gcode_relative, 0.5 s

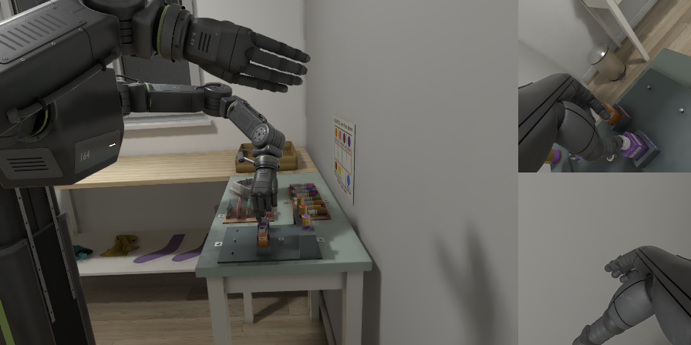R 519 -240 436, 72 66 -20, 60 -74 -29, 81, tips 13 -10 103, 18 89 104, 3 90 105, -11 90 102, -24 88 86. L 471 49 80, 0 1 -100, 16 99 1, 14, tips 12 -20 104, 12 -56 105, 5 -37 62, -8 -34 55, -18 -33 50. Base. Camera 508 -695 398, -4 96 -27, 100 3 -6

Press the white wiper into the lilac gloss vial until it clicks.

T1 G91 G1 X-0.4 Y0.3 Z0.2
T2 G91 G1 X-0.3 Y0.4 Z-2.4 A0.0 B0.0 C0.0 S0.0
T2 M100 (thumb) 0.4 -1.9 1.3
